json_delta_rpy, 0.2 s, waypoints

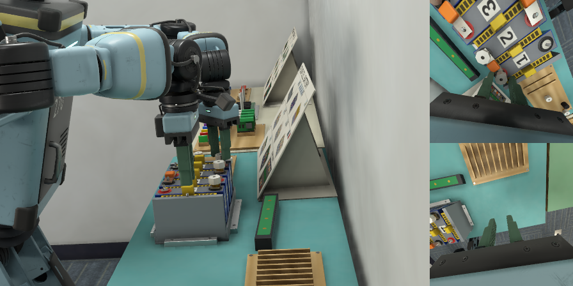R 376 -330 208, 0 -2 -100, -10 -99 2, 24. L 437 59 134, 0 0 -100, -57 82 0, 33. Base. Camera 440 -1474 572, -1 97 -26, 100 -1 -9

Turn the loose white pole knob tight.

{"right": {"position": {"x": -0.1, "y": 0.4, "z": 0.3}, "rotation": {"roll": 0.7, "pitch": 0.0, "yaw": -0.1}}, "left": {"position": {"x": -0.1, "y": 0.2, "z": 0.6}, "rotation": {"roll": 0.0, "pitch": -0.1, "yaw": 27.2}, "grip": 0.29}, "base": {"forward": 0.2, "left": -0.1, "turn_left": 0.0}}
